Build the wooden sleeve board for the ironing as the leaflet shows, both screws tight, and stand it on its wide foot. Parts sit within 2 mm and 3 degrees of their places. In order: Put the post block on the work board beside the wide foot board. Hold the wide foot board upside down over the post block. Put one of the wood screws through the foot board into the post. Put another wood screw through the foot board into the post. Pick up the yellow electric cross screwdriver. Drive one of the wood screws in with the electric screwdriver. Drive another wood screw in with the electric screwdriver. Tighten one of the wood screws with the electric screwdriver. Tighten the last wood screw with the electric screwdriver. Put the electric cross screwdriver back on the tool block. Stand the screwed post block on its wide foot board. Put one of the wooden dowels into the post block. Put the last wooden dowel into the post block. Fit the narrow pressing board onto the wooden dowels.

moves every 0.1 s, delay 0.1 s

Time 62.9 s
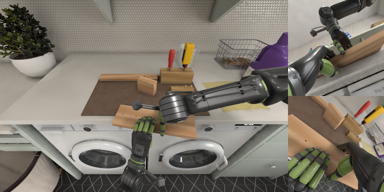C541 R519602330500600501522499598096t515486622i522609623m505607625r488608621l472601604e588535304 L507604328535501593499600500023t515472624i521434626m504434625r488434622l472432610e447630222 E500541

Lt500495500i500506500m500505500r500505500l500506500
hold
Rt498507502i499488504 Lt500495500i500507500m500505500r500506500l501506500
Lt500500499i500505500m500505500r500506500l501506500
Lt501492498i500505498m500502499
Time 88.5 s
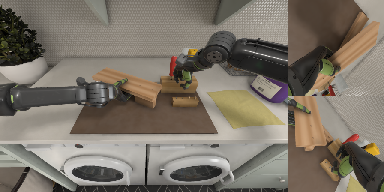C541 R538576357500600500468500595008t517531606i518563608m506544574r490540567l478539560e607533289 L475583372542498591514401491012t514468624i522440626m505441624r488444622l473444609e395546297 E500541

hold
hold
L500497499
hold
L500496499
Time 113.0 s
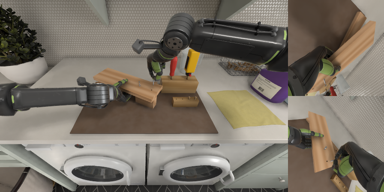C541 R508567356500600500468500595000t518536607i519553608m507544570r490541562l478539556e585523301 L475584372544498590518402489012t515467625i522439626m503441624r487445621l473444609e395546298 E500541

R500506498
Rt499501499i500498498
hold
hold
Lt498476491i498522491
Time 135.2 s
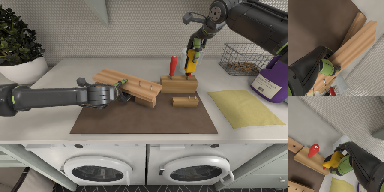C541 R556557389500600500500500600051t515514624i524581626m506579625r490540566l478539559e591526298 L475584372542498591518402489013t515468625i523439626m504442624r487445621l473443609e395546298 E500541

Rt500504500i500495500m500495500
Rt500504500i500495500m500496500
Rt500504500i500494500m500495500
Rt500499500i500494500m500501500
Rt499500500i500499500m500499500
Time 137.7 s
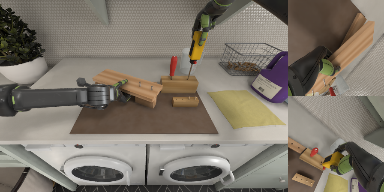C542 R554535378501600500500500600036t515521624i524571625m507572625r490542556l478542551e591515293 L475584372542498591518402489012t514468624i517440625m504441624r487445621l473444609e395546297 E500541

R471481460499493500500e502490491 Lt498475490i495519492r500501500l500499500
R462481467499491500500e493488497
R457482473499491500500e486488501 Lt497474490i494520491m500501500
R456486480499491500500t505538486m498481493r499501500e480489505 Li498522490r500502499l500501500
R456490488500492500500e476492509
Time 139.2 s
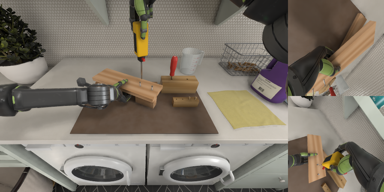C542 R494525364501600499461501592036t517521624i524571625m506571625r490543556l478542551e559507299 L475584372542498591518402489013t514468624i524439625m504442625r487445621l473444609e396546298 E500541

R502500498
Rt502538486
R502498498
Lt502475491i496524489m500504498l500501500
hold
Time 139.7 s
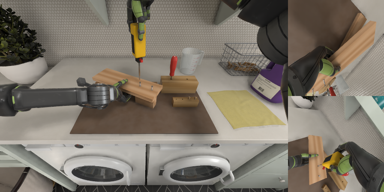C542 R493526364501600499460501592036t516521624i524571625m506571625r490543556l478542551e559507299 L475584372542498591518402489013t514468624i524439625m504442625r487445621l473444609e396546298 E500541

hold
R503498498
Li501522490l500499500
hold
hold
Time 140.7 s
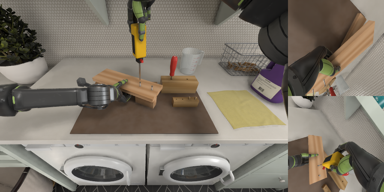C542 R494526364501600498460502592036t516521624i524571625m506571625r490543556l478542551e559507299 L475584372542498591518402489012t514468624i516440625m504441625r487445621l473444609e396546298 E500541

hold
R501498498
hold
hold
R501498498
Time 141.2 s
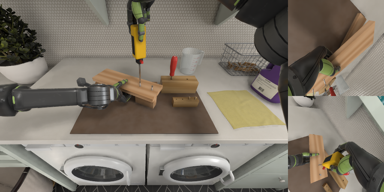C542 R493527363502600496460504592036t516521624i524571625m506571625r490543556l478542551e558508300 L475584372542498591518402489012t514468624i516440625m504441625r487445621l473444609e396546298 E500541

R501498499
R501499500 Lt500476491i504523490l500499500
R501499501
R501500500
R501501499
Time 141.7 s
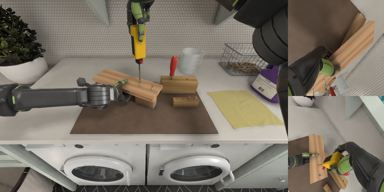C542 R493527364502600496460504592036t516521624i524571625m506571625r490543556l478542551e557508300 L475584372542498591518402489012t514468624i516440625m504442624r487445621l473444609e396546298 E500541

R502502499
R502502499
R502502498t502538486i498481495m500482493
hold
R501502498499500500500
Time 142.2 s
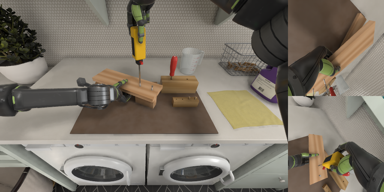C542 R493529365501600497460504592036t515521624i524571625m506571625r490543556l478542551e558509300 L475584372542498591518402489012t514468624i516440625m504441625r487445621l473443609e396546298 E500541

hold
hold
hold
hold
hold
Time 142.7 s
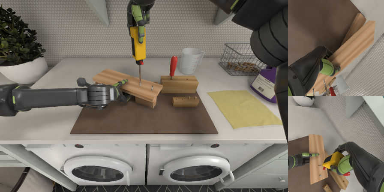C541 R493529365501600496460504592036t515521624i524571625m506571625r490543556l478542551e558509301 L475584372542498591518402489012t514468624i516440625m504442624r487445621l473443609e396547298 E500541

hold
hold
hold
hold
hold
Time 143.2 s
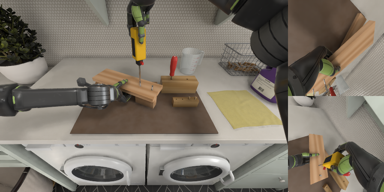C541 R493529365501600496460504592036t513521624i524571625m507572625r490543556l478542551e558509301 L475584372542498591518402489012t514468624i516440625m504442624r487445621l473443609e396547298 E500541

R502501499
R502502499
R501505499t506538486 Lt499476491i503522491m500505497r500501500l500501500
R501508499
R501509499
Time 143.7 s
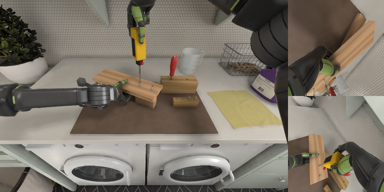C541 R493529365501600496460504592036t513521624i524571625m507572625r490543556l478542551e558509301 L475584372542498591518402489012t513468624i516440625m504442624r487445621l473444609e396547298 E500541

R502509500
R502510501
hold
R502510500
hold
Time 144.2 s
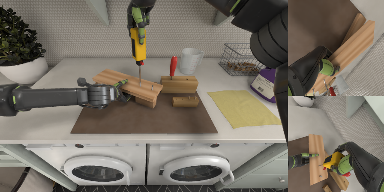C541 R493530366501600497460503592035t513521624i524571625m507572625r490543556l478542551e558510302 L475584372542498591518402489012t513468624i516440625m503441624r487444621l473444609e396547299 E500541

hold
R502510500
R502510500
hold
R502510500
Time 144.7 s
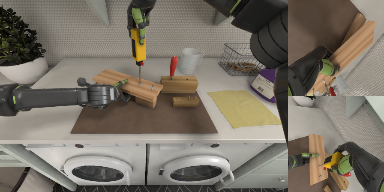C541 R493530366501600497460503591035t511521624i524570625m507572625r490543556l478542551e559510302 L475584372542498591518402489012t513468624i516440625m503441624r487444621l473444609e396547299 E500541

R502510500
hold
R502510500
R502510500
hold
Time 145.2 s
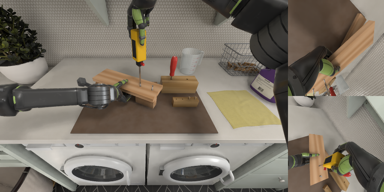C541 R493531366501600497460503591035t510521624i524570625m507572625r490543556l478542551e559510302 L475584372542498591518402489012t513468624i516440625m503441624r487444621l473444609e396547299 E500541

hold
R502508499
R502505499
R502502498 Li504521491m501505498r501503499l500499500
R502500498
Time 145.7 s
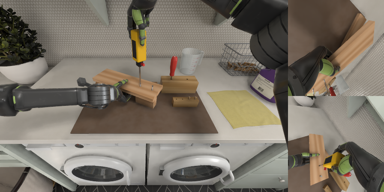C541 R493531365501600496460504591035t509521624i524569625m507572625r490543556l478542551e559510302 L475584372542498591518402489012t513468624i516440625m503441624r487444621l473444609e396547298 E500541

R502499498
Li502520492
hold
hold
hold
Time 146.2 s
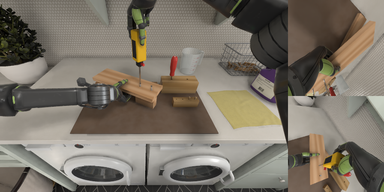C541 R493531365501600496460504591035t510521624i524570625m507572625r490543556l478542551e559510301 L475584372542498591518402489012t513468624i518440625m504441624r487445621l473443609e396546298 E500541

R501497498
R501495498
R502490496501500500500t507538486i498482494
R504485493502500500500e500492495
R509484489502501499500e506492493
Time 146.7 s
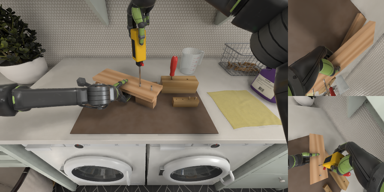C542 R493529364501600496460504592036t513520624i524570625m507572625r490543556l478542551e558509301 L475584372542498591518402489012t513468624i518440625m504441624r487445621l473443609e396546298 E500541

R515487485t504538486e514493493
R523492483501500500500
R526496483
R522500486
R515502490
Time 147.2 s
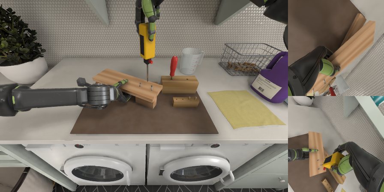C541 R502525358502600499461502592035t512520624i525570625m507572625r490543556l478542551e569506297 L475584372542498591518402489012t513468624i518440625m504441624r487445621l473443609e396546298 E500541

R507503495
Rt504538487i497482495
R500500498
hold
Lt500476491i502520492l500501500
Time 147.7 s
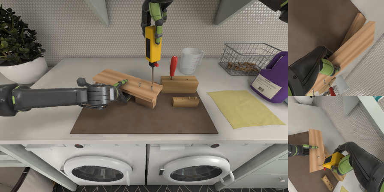C542 R506527356502600499461502592036t511520624i524570625m507572625r490543556l478542551e574507296 L475584372542498591518402489012t513468624i518440625m504441624r487445621l473443609e396546298 E500541

hold
hold
R500498499 Li500519493m500504498
R499498499
R499499499t504538487
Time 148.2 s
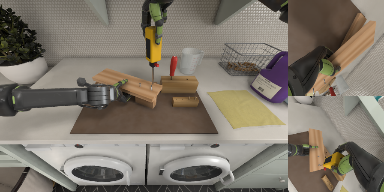C542 R505527356502600499461502592036t511520624i524570625m507572625r490543556l478542551e574507296 L475584372542498591518402489013t514468624i521439626m504441624r487445621l473444609e395546298 E500541

R499500499
R499501498
R499501498
R500502499
R501503499
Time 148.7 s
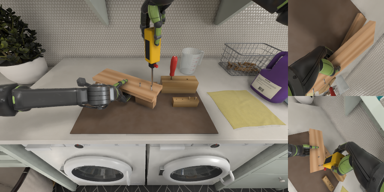C542 R505528356502600499461502592035t510520624i524570625m507572625r490543556l478542551e574508297 L475584372542498591518402489013t514468624i522439626m504441624r487445621l473444609e395546298 E500541

R501502498
R501502498
hold
R501502499
hold
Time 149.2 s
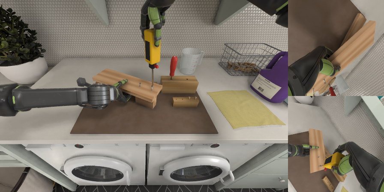C541 R505529356502600499461502592035t509520624i524569625m507572625r490543556l478542551e574508297 L475584372542498591518402489013t514468624i522439626m504441624r487445621l473444609e396547298 E500541

hold
hold
hold
hold
Lt500476491m500504499r500503498l500499500
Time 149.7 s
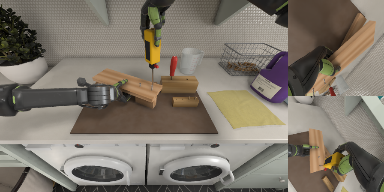C541 R505529356502600499461502592035t509520624i524569625m507572625r490543556l478542551e574508297 L475584372542498591518402489013t514468624i522439626m504441624r487445621l473444609e396547298 E500541

hold
hold
hold
hold
hold
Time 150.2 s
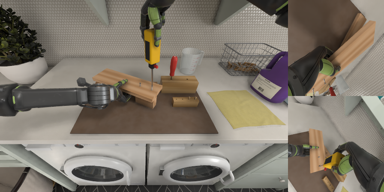C541 R505529356502600499461502592035t509520624i524569625m507572625r490543556l478542551e574508297 L475584372542498591518402489013t515467624i522439626m504441625r487445621l473443609e396547298 E500541

hold
hold
hold
hold
hold
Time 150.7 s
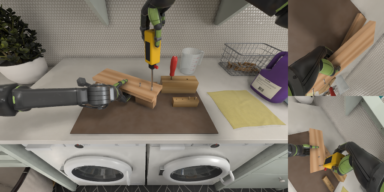C541 R505529356502600499460502592035t508520624i524569625m507572625r490543556l478542551e574508297 L475584372542498591518402489013t515467624i522439626m504441625r487445621l473443609e396547298 E500541

R501501499 Li499520492r501502499l500501500
R501503499
R501506499
R501508500
R501509500t509538487
R501510501
hold
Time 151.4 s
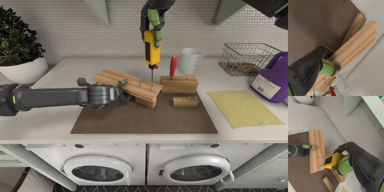C541 R504529357502600500460501592035t507520624i524569625m507572625r490543556l478542551e574509298 L475584372542498591518402489013t515468624i524439626m504442624r487445621l473444609e396547299 E500541

R502510500t511538487
R502511500
hold
hold
R502511500 L500499500501500501500
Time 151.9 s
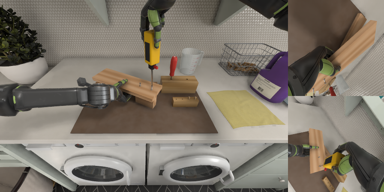C541 R504530357502600500460501592035t508520624i524569625m507572625r490543556l478542551e574509298 L475584372542498591518402489013t515468624i524439626m504442624r487445621l473444609e396547299 E500541

hold
R501511500
hold
R501511500
hold
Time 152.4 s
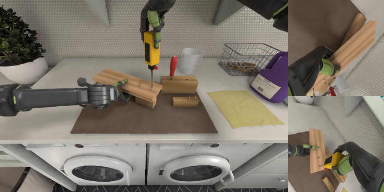C541 R504530357502600500460501592035t508520624i524569625m507572625r490543556l478542551e574509298 L475584373542498591518402489013t515468624i524439626m504442624r487445621l473444609e396547299 E500541

R502511500 Lt500476491i496521491m501504498l500499500
hold
hold
R501511500 L501498499
hold
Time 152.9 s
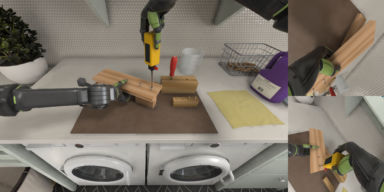C541 R504531357502600500460501592035t508520624i524569625m507572625r490543556l478542551e575510298 L475584373542498591518402489013t515468624i523439626m504442624r487445621l473444609e396547299 E500541

R502511500
R502511500
R502511500
hold
R502511500
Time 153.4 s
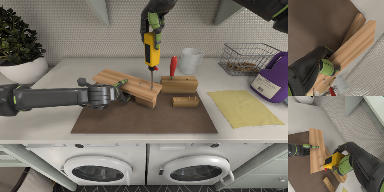C541 R505531357502600500460501592035t507520624i524568625m508572625r490543556l478542551e575510298 L475584372542498591518402489013t515468624i523439626m504442624r487445621l473443609e396547299 E500541

hold
R501511500 Li497522490l500501500
R501511500
R502512500
hold
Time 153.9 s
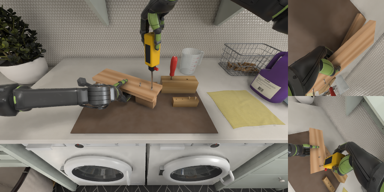C541 R504532357502600500460501592035t506520623i524568625m508572625r490543557l478542551e575510298 L475584372542498591518402489012t515468624i520439625m504442624r487445621l473444609e396547299 E500541

hold
R501512500
hold
R502512499
R502512499
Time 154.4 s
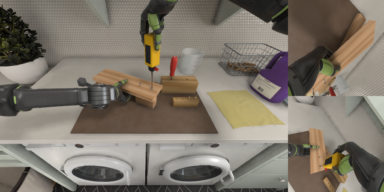C541 R504532357502600500460501592035t506520623i524568625m508572625r490544557l478542551e575510299 L475584373542498591518402489012t515468624i519440625m504442624r487445621l473444609e396547299 E500541

R502512500
R502513500
hold
hold
R502513500e502502500
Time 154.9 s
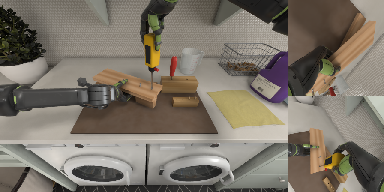C541 R504532357502600500460501591034t505520623i524567625m508572625r490544556l478542551e575510299 L475584373542498591518402489012t515468624i519440625m504441624r487445621l473444609e396547299 E500541

Lt499476491i501523490r500501500l500499500
R502513500
R502514501
Li498521491
R502512500
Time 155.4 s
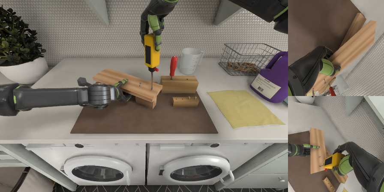C541 R504533357501600500459501591034t505520623i524567625m508572625r490544556l478542551e575510298 L475583373542498590518402489012t515468624i522440625m504442624r487445621l473443609e396547299 E500541

R502511500
R502507499 Li502523490r500502499l500501500
R502504499
R502502498
R502501498
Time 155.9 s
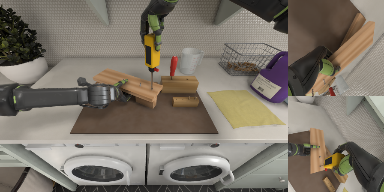C541 R505532357502600499460502591034t505520623i524567625m508572625r490543556l478542551e575509298 L475584372542498591518402489012t514468624i516440625m504441624r487445621l473444609e396547298 E500541

hold
R501501498
Rt511538487
hold
hold
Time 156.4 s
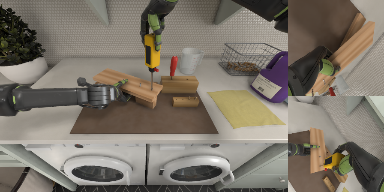C541 R505532356502600499460502592035t506520623i524568625m508572625r490543556l478542551e575509297 L475583372542498591518402489012t514468624i516440625m504441624r487445621l473444609e396546298 E500541

R501500498500497500500 L501498498500500499500
R501500498500493500500 L502499498499500498500
R502500498500490500500 L502500498498500496500e501497500
R502500498500489500500 L501501498497500494500
R501500498500489500500 L501501498495500492500
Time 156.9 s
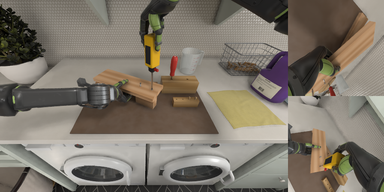C541 R505532356502600499450502586035t508520624i524569625m507572625r490543556l478542551e577511298 L476584372542498591514401491012t514468624i516440625m504441624r487445621l473444609e395546297 E500541

R501500498500489500500t507538487i498482494 L501501499495500492500
R501500498500489500500 L499501501497501495500
R501500499500489500500 L499501502499502498500i504520491m500505498l500499500
R501500498500488500500 L501500502500502500500
R501500499500488500500t507537488i497483495e501504503 L502500501500502501500i502519492
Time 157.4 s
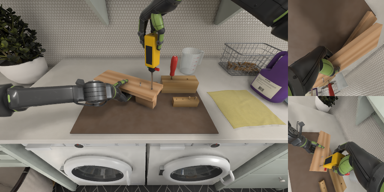C541 R505532356502600499434502575035t507520624i524568625m507572625r490543556l478542551e577514300 L476584372543499590504400497012t512469624i518442625m504442624r487444621l473444609e393547297 E500541

R501500499500490500500 L500499501t502474490i496515494m500504498
R501500499501491500500t504538487m499482494 L498500501t501473490i495513494l500501500
L498500498500498500500i496515493
R500500498500498500500t501537487i498481494 L499500495500496500500t503474491i498517493
R500501499
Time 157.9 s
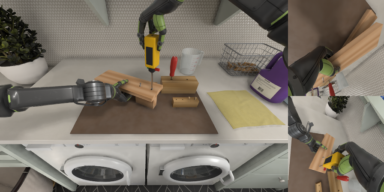C541 R505533356502600500423501563035t509520624i523569625m507572625r490543556l478542551e578516301 L475585373543499590504400497012t512469625i522441625m504442624r487444621l473444609e393547297 E500541

hold
hold
Rt502537487i498482494
hold
Rt501537487 L501500498
R500500499500500500500 L502500498499500500500
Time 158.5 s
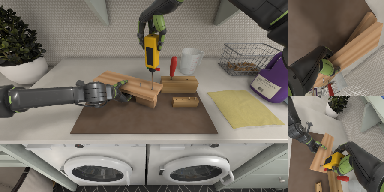C541 R505533356502600500422502563035t508520624i524569625m507572625r490543556l478542551e578516301 L475585372542499591504400497013t513469625i522442625m504442624r487444621l473444609e393548297 E500541

R500500499500503500500 L500500501499501500500t504473491r501503499l500499500
R500500499500507500500 L499500503500502500500
R501500499500509500500t501537488 L501500502500502500500
R501500500500509500500 L503500501500502500500
R501500500500509500500 L502500503500503500500
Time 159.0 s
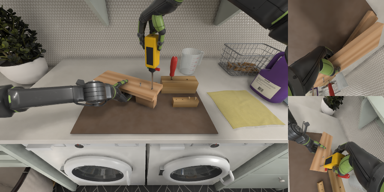C541 R505533356502600500430502571035t505520623i524568625m508572625r490543557l478542551e578515301 L475585373544499590504400497013t513469625i522442625m504442624r487444621l473444609e393547297 E500541

R500500500500509500500t504537487i498485495 L500500504
R501500500500509500500 L501500502t505472490m500503499r500503499l500501500
R501500499500508499500 L503500499
R501500499501509499500 L501500498
R501500500501509500500 L498500499500499500500
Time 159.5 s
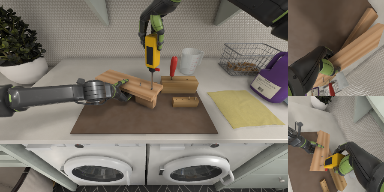C541 R505533356502600499444502583034t502520623i524567624m508572625r490544557l478542551e577513299 L476585374546499589503400497013t514470625i522442625m504442624r487444621l473444609e393547296 E500541

R501500500500509500500t507537488e498494496 L500500497500498500500
R501500500500509499500 L502499495500497501500
R501500500500510499500 L500500496
R501500499501509500500t510538488i498488496 L497500498500498500500
R501500498501506500500
